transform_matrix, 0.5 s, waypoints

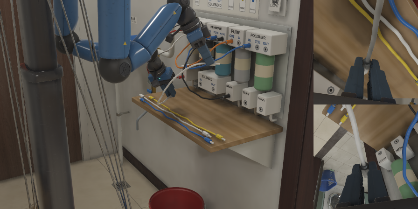R 406 -209 273, 42 -24 -88, 58 81 6, 13. L 431 82 69, 51 6 -86, -54 80 -26, 13. Base. Camera -398 -1253 590, 46 82 -34, 87 -50 -2
right matrix: -0.695 0.584 0.419 0.406 0.537 0.809 -0.238 -0.209 -0.478 0.060 -0.876 0.273; gripper: 0.013
left matrix: -0.672 -0.540 0.507 0.431 -0.597 0.800 0.062 0.082 -0.439 -0.260 -0.860 0.069; gripper: 0.013
base: 0.000 0.000 0.000

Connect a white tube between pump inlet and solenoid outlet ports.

right matrix: -0.854 0.142 0.500 0.489 0.164 0.986 0.001 -0.139 -0.493 0.083 -0.866 0.314; gripper: 0.000
left matrix: -0.843 -0.098 0.528 0.493 -0.260 0.935 -0.241 0.033 -0.470 -0.340 -0.814 0.082; gripper: 0.000
